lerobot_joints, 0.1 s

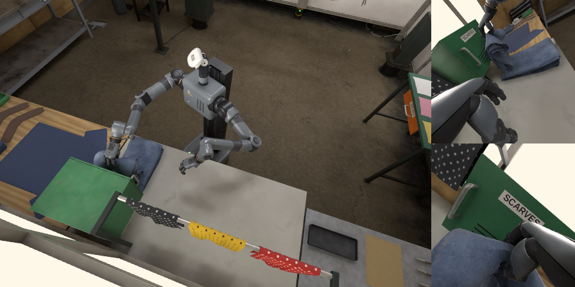R joints 71 29 -44 70 47 -57 25, 791 -26 1100, 27 12 -96, 87 39 30, 16, tips 6 28 123, 25 58 125, 6 63 126, -14 67 121. L joints 5 73 10 130 83 -75 5, 492 295 1041, -1 -1 -100, -82 57 0, 62, tips 17 -7 123, 27 -86 124, 6 -86 124, -16 -86 121. Torso joints 643. Base. Camera 849 749 2290, -41 -31 -86, -66 75 5
{"right_j1.pos": 71.5, "right_j2.pos": 29.2, "right_j3.pos": -44.2, "right_j4.pos": 69.8, "right_j5.pos": 46.6, "right_j6.pos": -57.0, "right_j7.pos": 25.1, "right_grip.pos": 17, "right_thumb_x.pos": 5.6, "right_thumb_y.pos": 27.7, "right_thumb_z.pos": 123.1, "right_index_x.pos": 24.5, "right_index_y.pos": 58.3, "right_index_z.pos": 125.0, "right_middle_x.pos": 5.6, "right_middle_y.pos": 62.8, "right_middle_z.pos": 126.3, "right_ring_x.pos": -14.4, "right_ring_y.pos": 67.4, "right_ring_z.pos": 120.9, "left_j1.pos": 4.8, "left_j2.pos": 73.2, "left_j3.pos": 9.7, "left_j4.pos": 129.6, "left_j5.pos": 83.3, "left_j6.pos": -74.8, "left_j7.pos": 5.0, "left_grip.pos": 65, "left_thumb_x.pos": 16.8, "left_thumb_y.pos": -7.3, "left_thumb_z.pos": 123.4, "left_index_x.pos": 27.1, "left_index_y.pos": -86.0, "left_index_z.pos": 124.3, "left_middle_x.pos": 5.6, "left_middle_y.pos": -86.3, "left_middle_z.pos": 124.0, "left_ring_x.pos": -16.1, "left_ring_y.pos": -86.2, "left_ring_z.pos": 121.3, "t1.pos": 642.9, "forward.pos": 0.0, "left.pos": 0.0, "turn_left.pos": 0.0}

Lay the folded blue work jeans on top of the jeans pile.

{"right_j1.pos": 71.6, "right_j2.pos": 29.7, "right_j3.pos": -43.5, "right_j4.pos": 70.7, "right_j5.pos": 46.3, "right_j6.pos": -57.0, "right_j7.pos": 25.3, "right_grip.pos": 2, "right_thumb_x.pos": 21.7, "right_thumb_y.pos": 73.1, "right_thumb_z.pos": 102.7, "right_index_x.pos": 22.6, "right_index_y.pos": 35.6, "right_index_z.pos": 114.2, "right_middle_x.pos": 5.6, "right_middle_y.pos": 45.1, "right_middle_z.pos": 118.2, "right_ring_x.pos": -14.4, "right_ring_y.pos": 61.3, "right_ring_z.pos": 119.5, "left_j1.pos": 4.5, "left_j2.pos": 73.2, "left_j3.pos": 10.0, "left_j4.pos": 129.8, "left_j5.pos": 83.3, "left_j6.pos": -74.8, "left_j7.pos": 5.0, "left_grip.pos": 65, "left_thumb_x.pos": 17.0, "left_thumb_y.pos": -7.8, "left_thumb_z.pos": 123.5, "left_index_x.pos": 27.1, "left_index_y.pos": -85.4, "left_index_z.pos": 124.3, "left_middle_x.pos": 5.6, "left_middle_y.pos": -85.7, "left_middle_z.pos": 124.0, "left_ring_x.pos": -16.0, "left_ring_y.pos": -85.7, "left_ring_z.pos": 121.0, "t1.pos": 643.1, "forward.pos": 0.0, "left.pos": 0.0, "turn_left.pos": 0.0}
